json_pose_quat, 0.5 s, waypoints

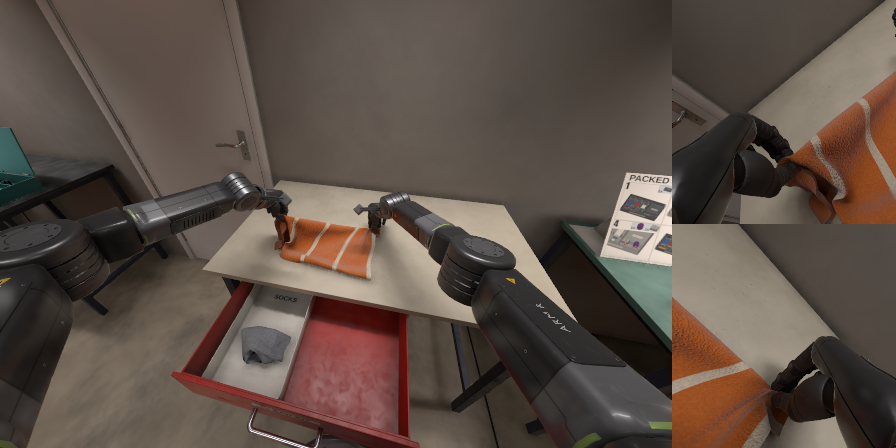R 754 -150 169, 11 1 -99, 99 11 11, 0, tips 14 37 125, 21 52 126, 7 51 126, -12 47 122, -28 49 109. L 685 171 268, 17 -4 -98, -96 23 -18, 2, tips 18 -43 123, 22 -62 125, 8 -59 128, -12 -53 122, -28 -56 109. Base. Camera 97 0 714, 78 -1 -63, -2 -100 0
{"right": {"position": [0.754, -0.150, 0.169], "rotation": [0.035, 0.665, 0.745, 0.041], "gripper": 0.000, "thumb": [0.014, 0.037, 0.125], "index": [0.021, 0.052, 0.126], "middle": [0.007, 0.051, 0.126], "ring": [-0.012, 0.047, 0.122], "little": [-0.028, 0.049, 0.109]}, "left": {"position": [0.685, 0.171, 0.268], "rotation": [0.054, -0.618, 0.781, -0.070], "gripper": 0.002, "thumb": [0.018, -0.043, 0.123], "index": [0.022, -0.062, 0.125], "middle": [0.008, -0.059, 0.128], "ring": [-0.012, -0.053, 0.122], "little": [-0.028, -0.056, 0.109]}, "base": [0.000, 0.000, 0.000]}

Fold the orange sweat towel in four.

{"right": {"position": [0.754, -0.150, 0.170], "rotation": [0.035, 0.690, 0.722, 0.037], "gripper": 0.039, "thumb": [0.015, 0.019, 0.124], "index": [0.022, 0.075, 0.125], "middle": [0.004, 0.073, 0.125], "ring": [-0.012, 0.071, 0.122], "little": [-0.029, 0.073, 0.109]}, "left": {"rotation": [0.053, -0.619, 0.781, -0.069], "gripper": 0.000, "thumb": [0.021, -0.079, 0.101], "index": [0.020, -0.043, 0.117], "middle": [0.005, -0.042, 0.119]}, "base": [0.000, 0.000, 0.001]}
